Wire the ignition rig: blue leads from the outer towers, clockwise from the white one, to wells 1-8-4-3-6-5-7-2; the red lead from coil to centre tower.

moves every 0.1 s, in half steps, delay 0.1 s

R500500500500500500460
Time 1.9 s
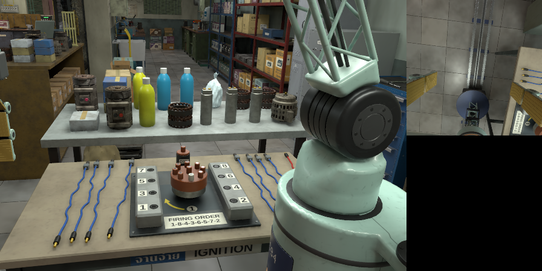C521 R415563363500600500483500599176e500400387

R505504516500502500460
R511510543500504500460
R517516573499510498460
R521520595500520497460
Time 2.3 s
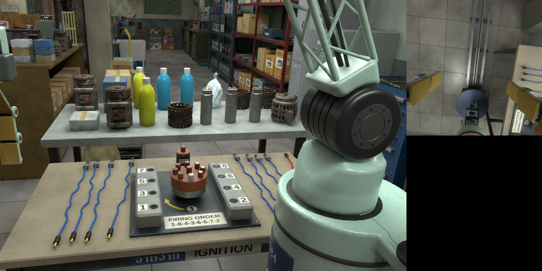C521 R417565369500600500485500599155e500399389

R525522610500528497460
R526522611502534496460
R526522611502536496460
R525524610503536495460
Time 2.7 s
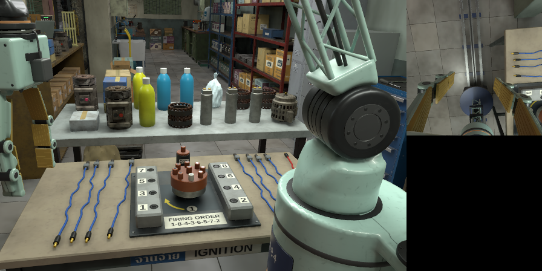C521 R422569391502600498507502600097e500398400

R525524613503536495460
R526524611503536495460
R526524611503536495464
R526524611503536495500
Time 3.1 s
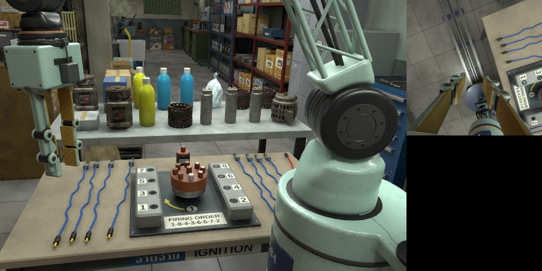C521 R427575415505600496532502595039e498399411

R526524611502536496500
R525524610502536496500
R526524611503534495500
R525524613503536495500
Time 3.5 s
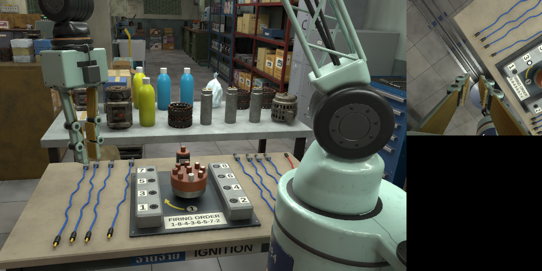C521 R432579438506600493556502583025e497401425

R525524610502536496500
R526524611502536496500
R526526611502534496500
R525524613502534496500
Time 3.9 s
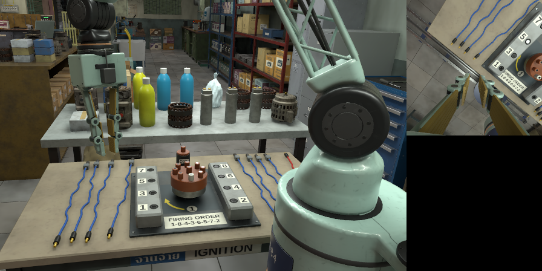C521 R438585461507599489575502566025e495404440

R526524611503534498500
R525524610503532498500
R524522598503522498500
R518518585503512498500
